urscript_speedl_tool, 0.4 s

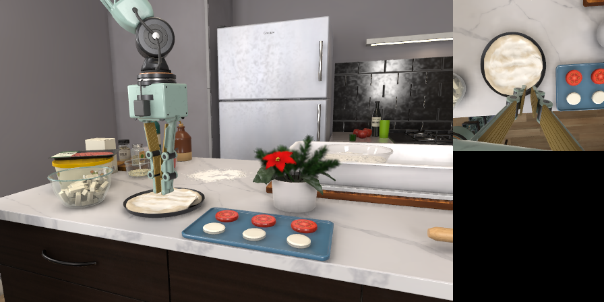R -161 203 731, 0 100 0, 84 0 -54, 14. Base. Camera 286, 0 17 99, 100 2 0

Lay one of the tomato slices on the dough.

speedl(in_tool([0.000, 0.062, -0.006, 0.45, 0.34, -0.03]), a=5)
rq_move(176)
set_base([0.000, 0.000, 0.000])
